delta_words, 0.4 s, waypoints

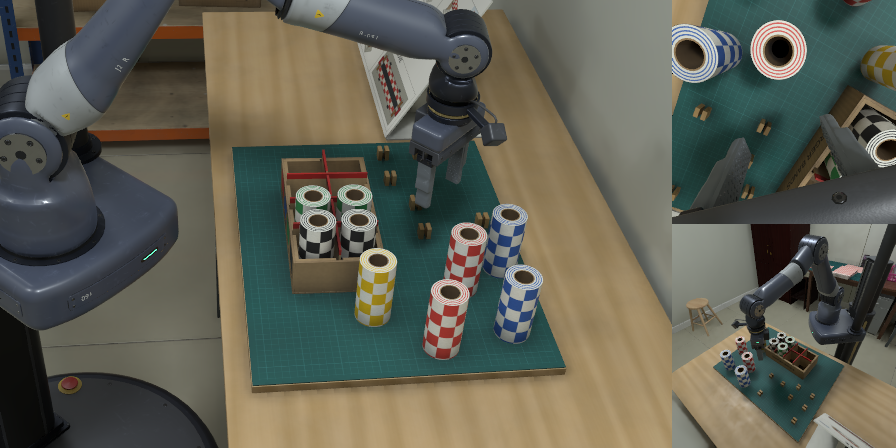R 192 846 1125, -1 100 0, -62 0 -78, 66. Base. Camera 1861, 4 63 77, 100 -6 0

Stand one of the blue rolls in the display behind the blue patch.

R right 93 down 10 near 7 tipright 1 B501500500
